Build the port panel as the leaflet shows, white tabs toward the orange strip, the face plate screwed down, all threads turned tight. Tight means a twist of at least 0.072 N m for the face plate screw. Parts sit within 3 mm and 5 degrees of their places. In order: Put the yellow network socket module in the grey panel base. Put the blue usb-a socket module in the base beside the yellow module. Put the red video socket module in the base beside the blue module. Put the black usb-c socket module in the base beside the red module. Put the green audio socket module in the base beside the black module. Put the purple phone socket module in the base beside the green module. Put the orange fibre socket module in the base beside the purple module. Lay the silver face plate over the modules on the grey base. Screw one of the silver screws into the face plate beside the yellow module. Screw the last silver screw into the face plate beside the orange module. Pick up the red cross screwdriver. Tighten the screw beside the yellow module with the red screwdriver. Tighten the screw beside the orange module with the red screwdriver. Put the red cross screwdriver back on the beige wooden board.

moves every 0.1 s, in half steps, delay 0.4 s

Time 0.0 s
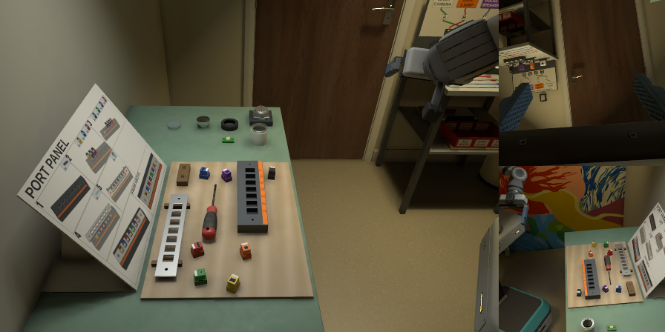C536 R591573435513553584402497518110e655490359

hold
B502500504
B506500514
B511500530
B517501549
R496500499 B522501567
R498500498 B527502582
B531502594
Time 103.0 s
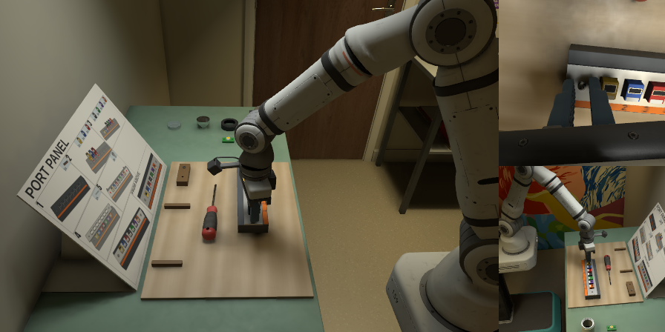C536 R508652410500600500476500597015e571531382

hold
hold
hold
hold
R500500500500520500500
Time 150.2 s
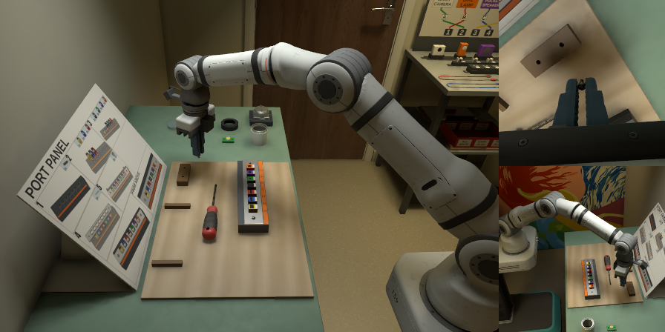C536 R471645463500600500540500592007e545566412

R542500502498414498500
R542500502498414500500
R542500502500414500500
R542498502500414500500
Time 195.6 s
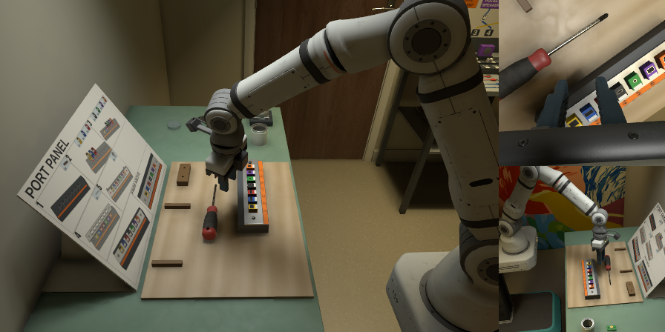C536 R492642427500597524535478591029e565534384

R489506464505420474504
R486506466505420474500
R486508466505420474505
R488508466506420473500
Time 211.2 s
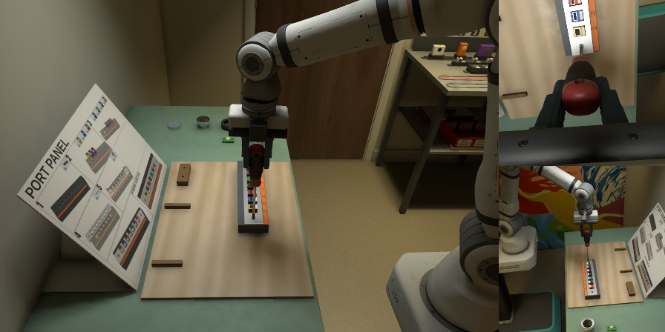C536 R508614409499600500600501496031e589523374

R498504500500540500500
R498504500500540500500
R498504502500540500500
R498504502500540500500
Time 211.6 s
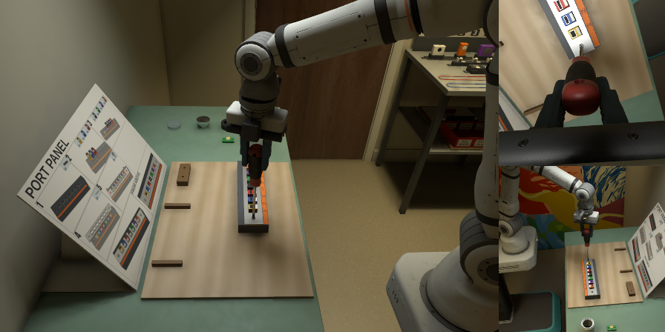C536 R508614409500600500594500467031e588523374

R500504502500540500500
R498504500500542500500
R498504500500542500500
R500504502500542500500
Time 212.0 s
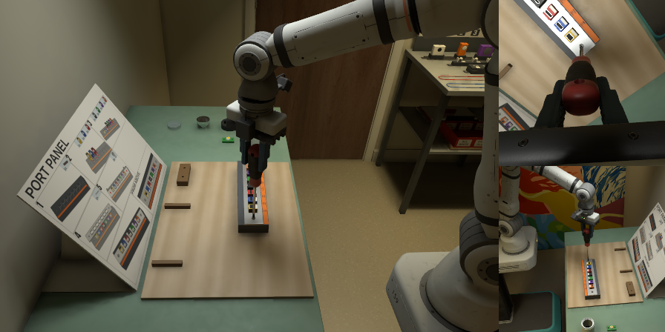C536 R507614409500600500581500441031e588523374

R500504502500540500500
R500504502500538500500
R500504500500526498500
R500500500500498500500
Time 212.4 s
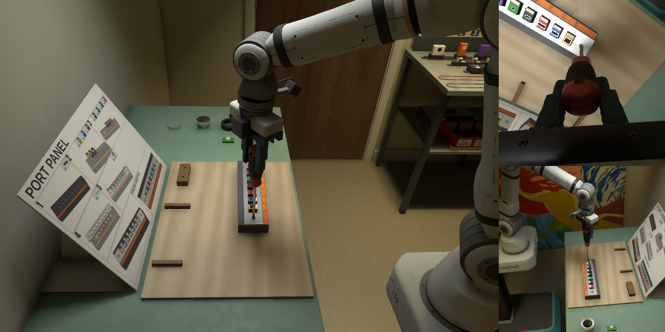C536 R507614409500600500560500420031e587523375

hold
hold
hold
hold
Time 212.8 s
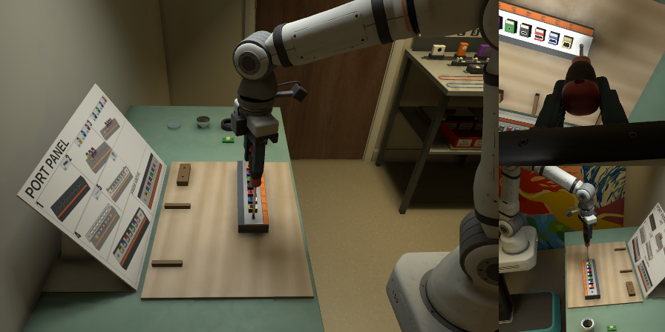C536 R507614410499600500540500408031e587523375

R498502500500514500500
R496504499500528498500
R496506499500534498500
R498506500500534500500
R500506500500524500500
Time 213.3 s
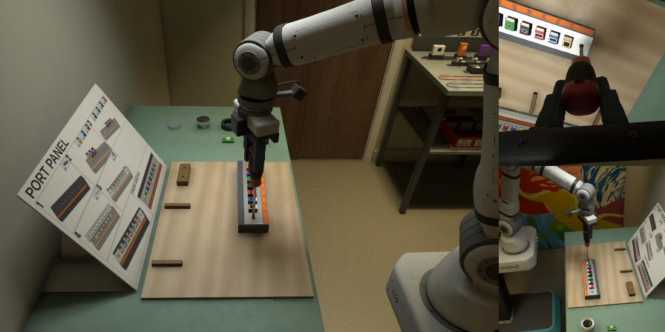C536 R507614409499600500544500410031e587523375

hold
hold
hold
R502504500500498500500
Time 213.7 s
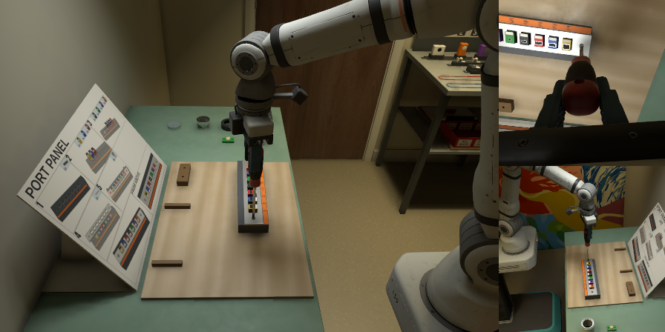C536 R506614410500600500524500403031e587523375

R502502500500492500500
hold
R500502500
hold
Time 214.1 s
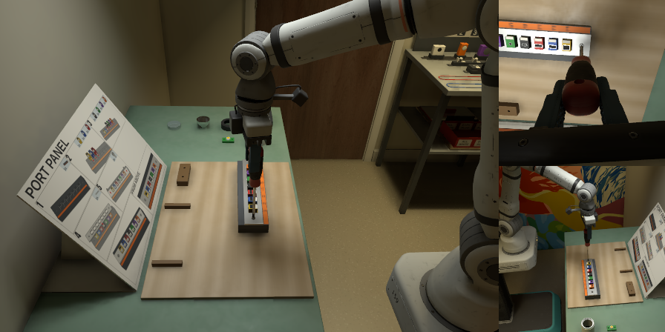C536 R506614410500600500521500402031e586523375

R500502500500498500500
hold
hold
R500500500
R500498500
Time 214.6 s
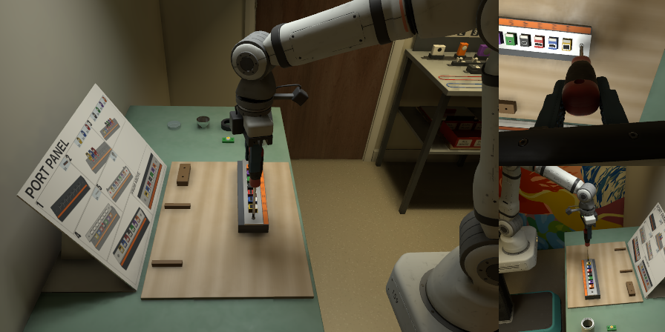C536 R506614410500600500524500403031e587523375

R500494500
R500490500
R500488500
R500488500
R500492500
hold
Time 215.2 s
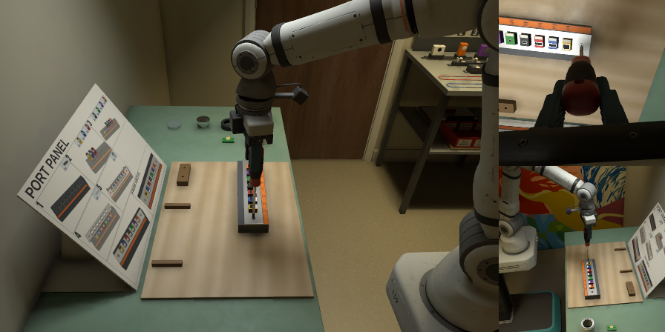C536 R506613410500600500524500403031e587523375

hold
R500492502500494500500
R499484504500484500500
R501478508500464500500
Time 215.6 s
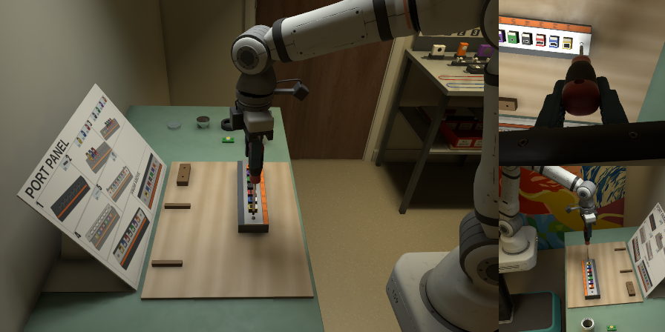C536 R506611410500600500525500403031e588523374

R500478512500444500500
R499482520498428500500
R501488526498422498500
R500494532500418500500
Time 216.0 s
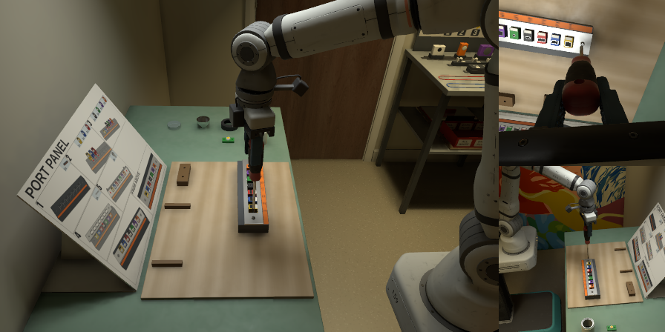C536 R506609410500600500533500405031e588523374

R500498534500418500500
R499500536500418500500
R499500536500416500500
R499500536500416500500
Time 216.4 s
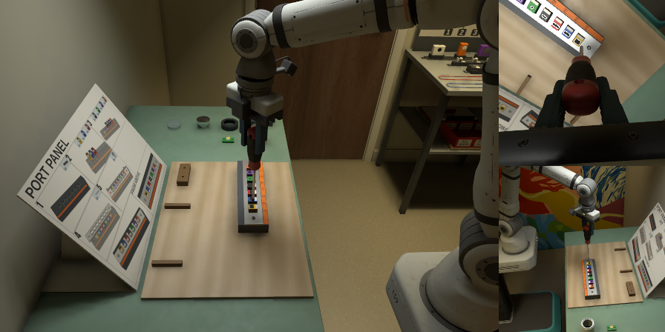C536 R506606415500600500576500435031e587523376

R501498536500416500500
R499500536500418498500
R499500536500418498500
R500500534500416500500
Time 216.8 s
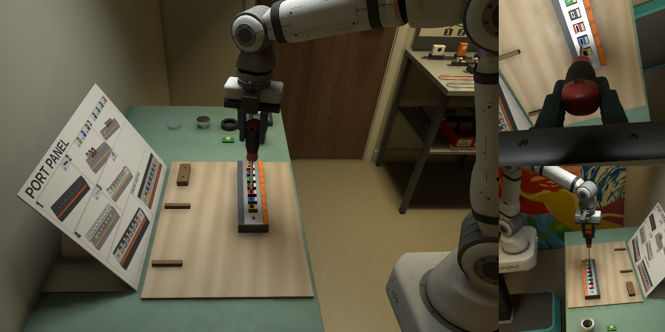C536 R506606422500600500599500490031e586524378

R501498536500416500500
R501498536500416500500
R499500536498416500500
R499500536498418500500
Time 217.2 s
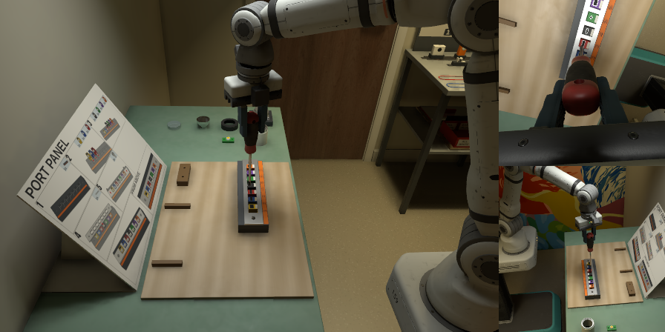C536 R506606430500600500587499548031e583526382

R500498534500418500500
R500498534500416500500
R499500536500416500500
R499500536500418500500
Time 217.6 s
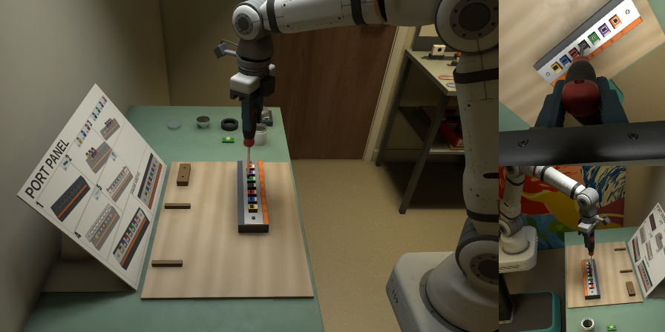C536 R506606438500600500544500590031e581527386

R499500536500418500500
R499498536500416500500
R499500536500416500500
R500500534500416500500
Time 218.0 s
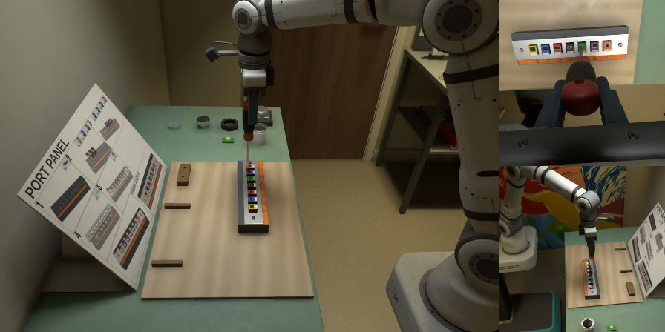C536 R506606445500600500484500599031e579529390

R500498534500418500500
R499500536500418500500
R501500536500418500500
R502500534500418500500
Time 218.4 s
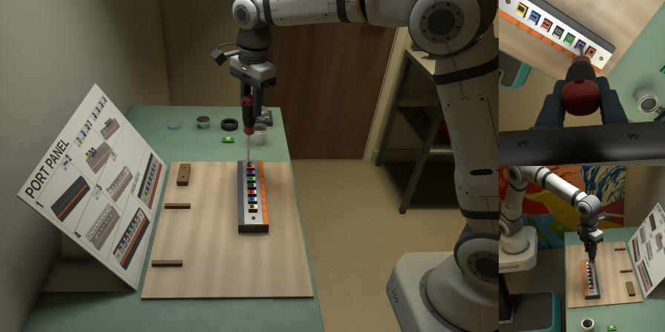C536 R505606453500600500431500572031e576532394

R500504532500424500500
R499514526500440500500
R500522518498460500500
R501520508500480500500
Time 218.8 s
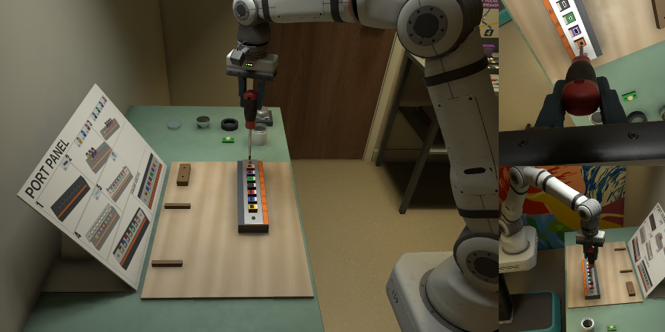C536 R505606460500600500402500520031e574534398

R500518502500492502500
hold
R500502500500500500500
hold
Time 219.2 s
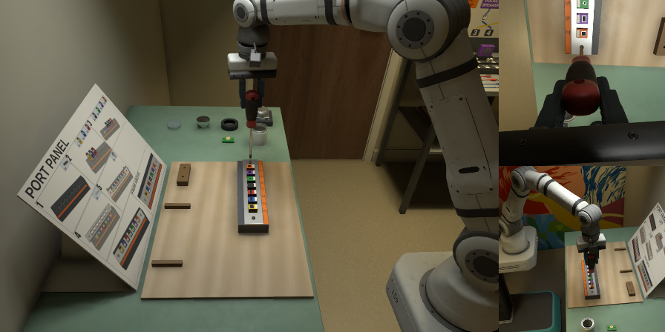C536 R505609465500600500402500481031e572537402

R500500498
R500500500
R501502504
R501504510
R501508508
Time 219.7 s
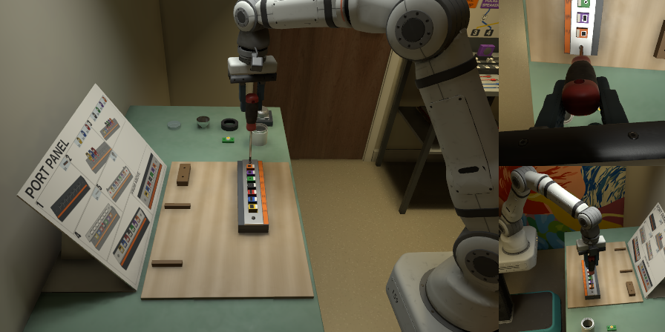C536 R505611465500600500402500480031e572537403

R499510504
R500510500
R500510500
hold
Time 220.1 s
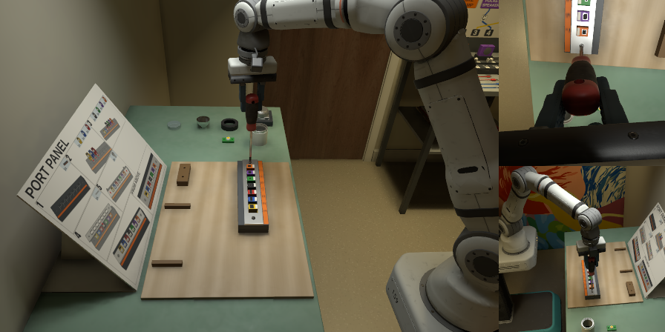C536 R505612467500600500402500480031e572538403

hold
R500506500498522500500
R500506500500544500500
R502506500500554500500
R502506500500556500500
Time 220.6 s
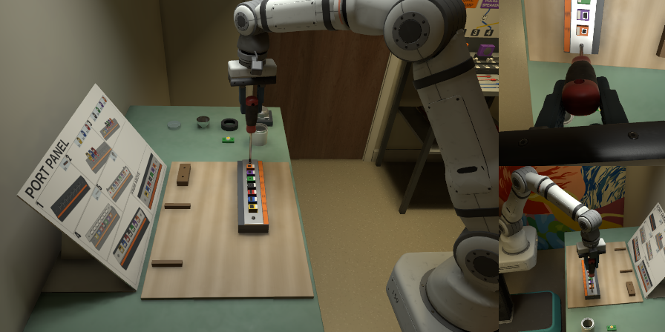C536 R505613467500600501402500480031e572538404

R502506500500556500500
R502506498500556500500
R502506498500556500500
R502506498500556500500
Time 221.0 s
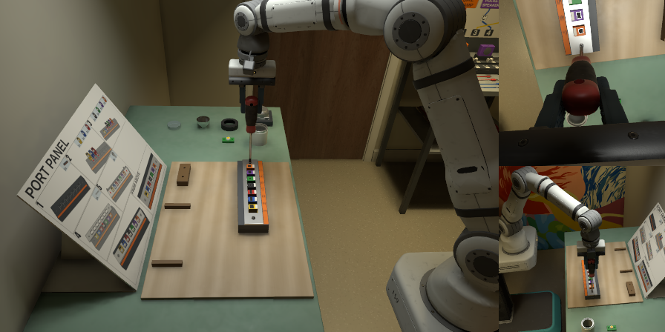C536 R505613467500600501400500505031e572538404

R502506498500556502500
R502506498500556502500
R500506498500556500500
R500506498500556500500
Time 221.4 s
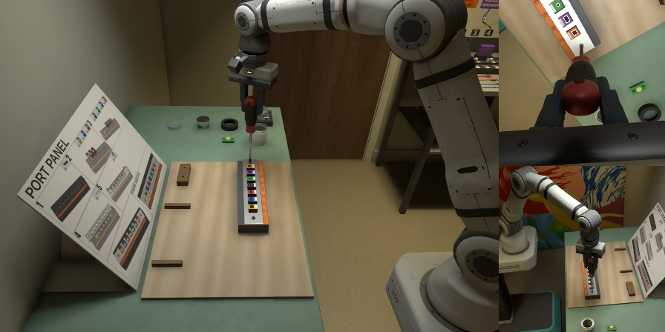C536 R506613467500600500410500544031e572538404

R501506496500556500500
R501506496500556502500
R500506498500556500500
R500506498500556500500
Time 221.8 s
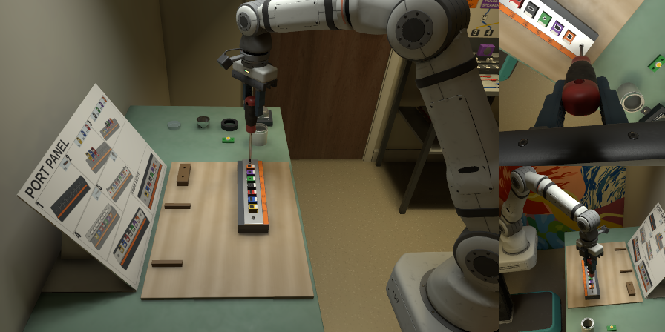C536 R507613466500600500434500575031e572537403

R500506498500556500500
R501506496500556502500
R499506496500556500500
R499506496500556500500
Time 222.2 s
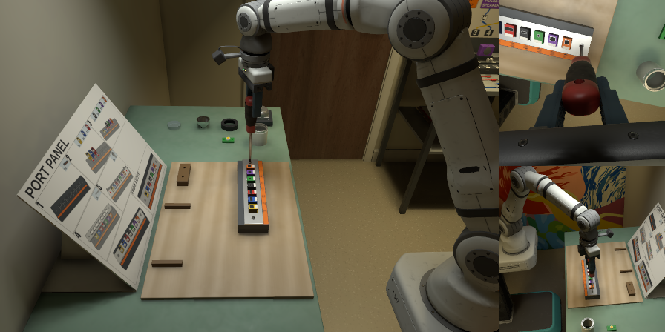C536 R507614466500600500469500595031e573537403

R498506498500554500500
R498506498500554502500
R498506498500556500500
R496506497500556500500
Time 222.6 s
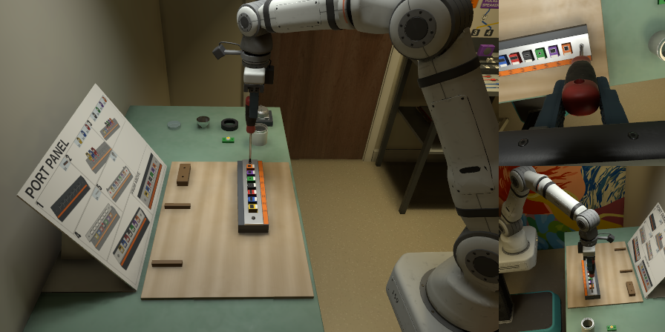C536 R507614465500600500509500600031e573537402

R496506497500556500500
R498506498500552502500
R498506498500534502500
hold
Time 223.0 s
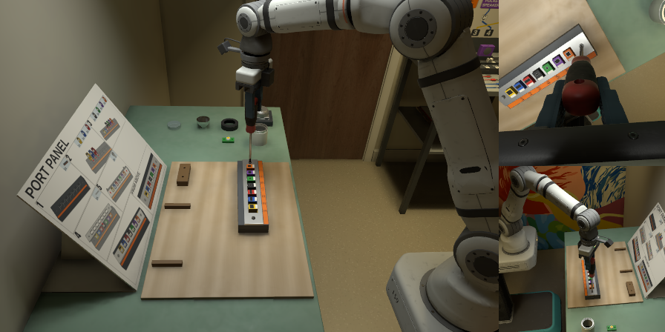C536 R507614464500600500547500588031e573537402

R498506500500502500500
hold
R498506500500504500500
R498506500500516500500
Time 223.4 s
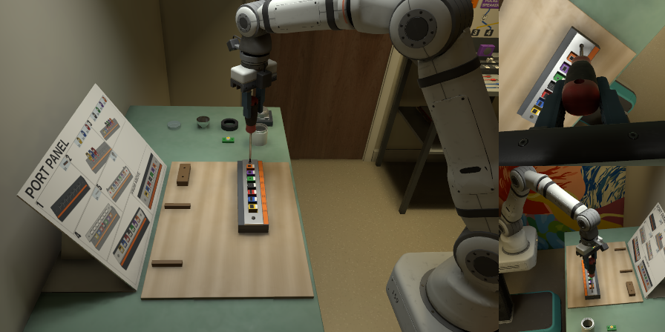C536 R507614464500600500574500567031e573536402

R498506500500530500500
R498506500500538502500
R498506498500540502500
R496506497500542500500
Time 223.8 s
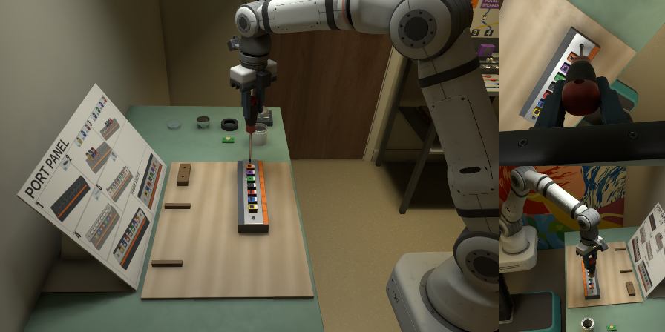C536 R506614464500600500575500566031e573537402

R496506499500542500500
R496506499500540500500
R498506500500540502500
R498506500500540502500
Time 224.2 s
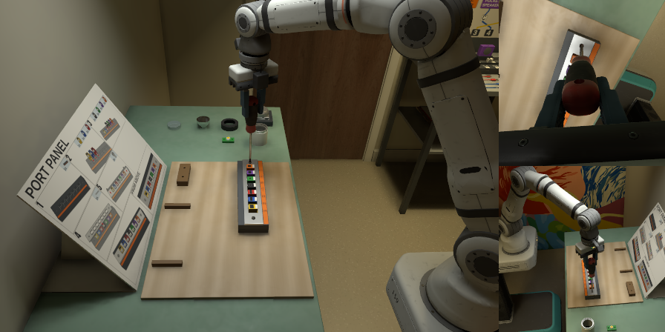C536 R506614464500600500589500546031e573537402

R496506499500542500500
R496506499500542500500
R500500500500496500500
hold
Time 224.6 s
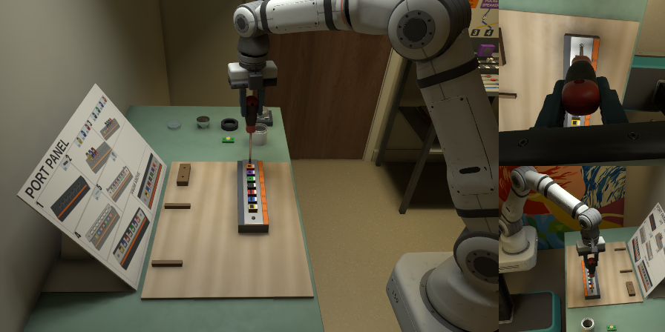C536 R506614464500600500598500518031e572537402

hold
hold
hold
R500502500500516500500
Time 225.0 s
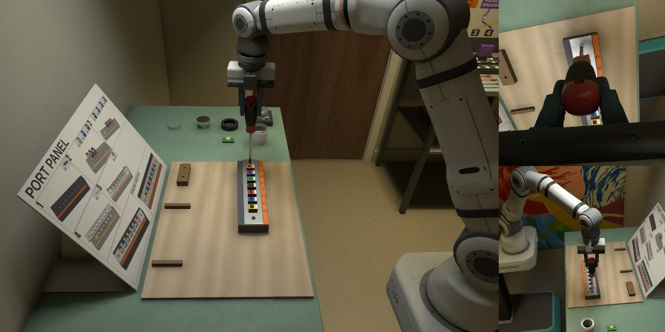C536 R505614463501600500600499500031e572537402

R500506500500528502500
R500506500500522502500
hold
hold
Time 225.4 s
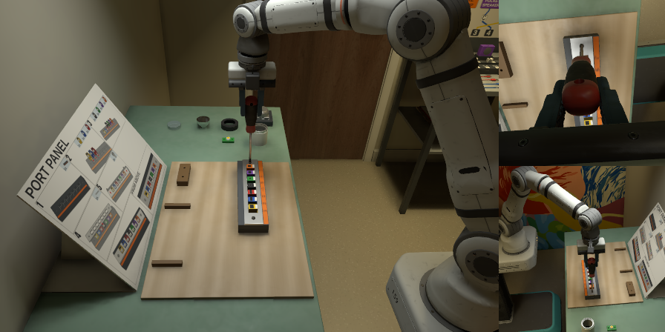C536 R505614464500600500600500504031e572537402

R498504502500498500500
R500500502500492500500
R500496500
R500490500
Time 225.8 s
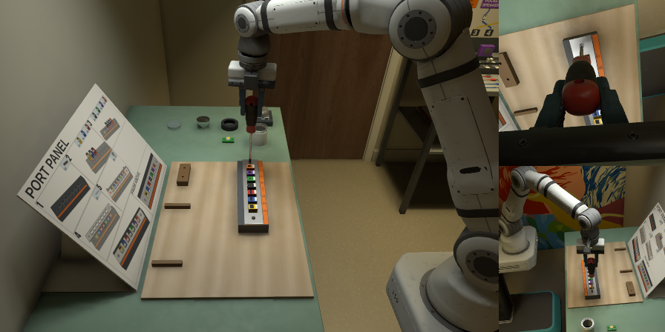C536 R505614464500600500600500492031e572537402

R500486500
R500486500
hold
hold
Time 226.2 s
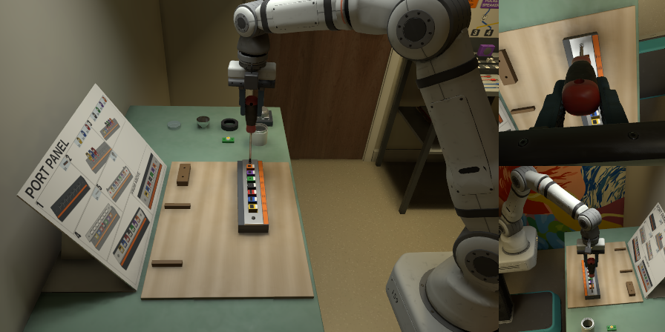C536 R505613464500600500600500495031e572537402

hold
R500490500500498500500
R498482500500492500500
R496476497500476500500
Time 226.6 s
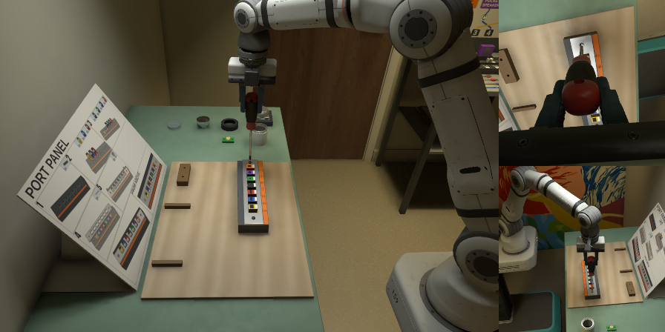C536 R505611464500600500600500495031e573536401

R492478497498456500500
R489484494500432500500
R487494492500414500500
R485498490500406500500
R485498492498404500500
